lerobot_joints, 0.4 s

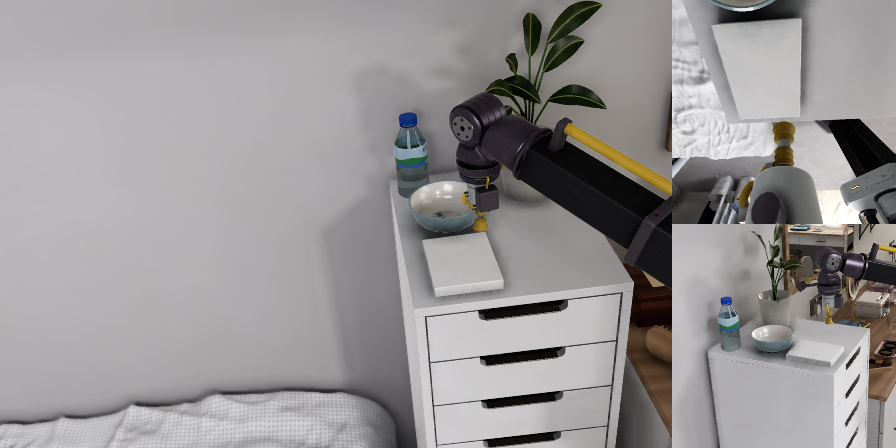R joints 4 107 144 167 0 -107 30, 805 -57 104, 0 0 -100, -56 -83 0, 40. Torso joints 703. Camera 238 764 768, 63 -56 -54, -72 -68 -13
{"j1.pos": 4.3, "j2.pos": 107.0, "j3.pos": 144.3, "j4.pos": 166.7, "j5.pos": 0.0, "j6.pos": -106.9, "j7.pos": 30.0, "grip.pos": 100, "t1.pos": 703.3}

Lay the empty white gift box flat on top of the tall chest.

{"done": true}
